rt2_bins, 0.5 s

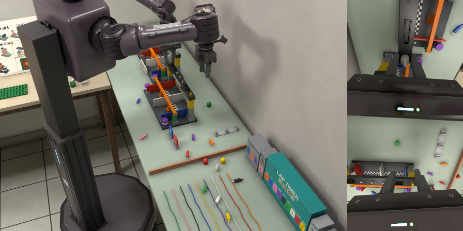R 512 -223 1021, 0 0 -100, -25 -97 0, 42. L 538 54 948, 0 0 -100, -92 38 0, 28. Base. Camera -514 -1220 1963, 49 59 -64, 75 -66 -3

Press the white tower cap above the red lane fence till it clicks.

0 128 128 128 128 128 128 158 127 128 155 128 128 128 193 128 128 128
